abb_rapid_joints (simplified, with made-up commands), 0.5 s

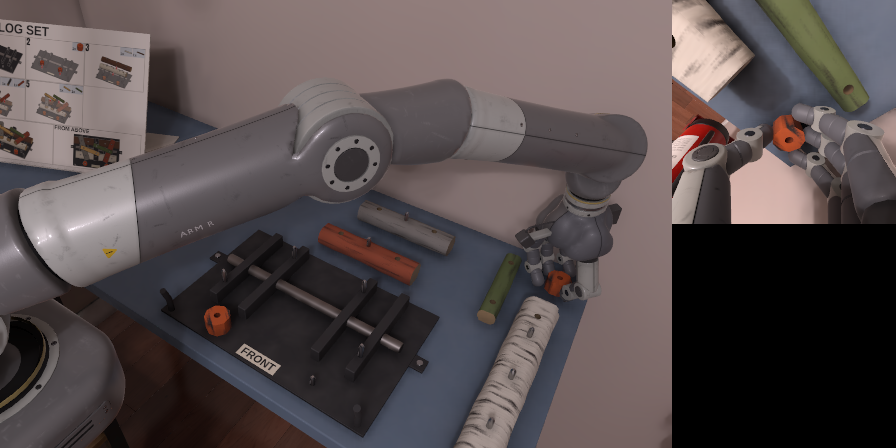R joints 35 71 -3 37 -17 75 -104, 715 -476 28, 14 -8 -99, 70 71 4, 34, tips 0 -24 174, 30 17 175, 0 33 179, -30 17 175. Torso joints 725. Base. Camera -12 -451 640, 67 39 -64, 53 -85 3
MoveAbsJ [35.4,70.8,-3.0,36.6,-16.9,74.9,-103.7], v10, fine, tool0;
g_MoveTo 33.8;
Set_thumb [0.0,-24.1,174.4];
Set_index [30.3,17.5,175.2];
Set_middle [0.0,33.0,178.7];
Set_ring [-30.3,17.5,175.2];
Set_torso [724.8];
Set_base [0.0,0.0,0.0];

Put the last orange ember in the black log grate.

MoveAbsJ [35.3,70.0,-3.1,36.6,-17.1,75.8,-104.0], v20, fine, tool0;
g_MoveTo 19.5;
Set_thumb [0.0,-18.6,173.5];
Set_index [30.3,20.8,177.0];
Set_middle [0.0,18.3,175.8];
Set_ring [-30.3,20.8,177.0];
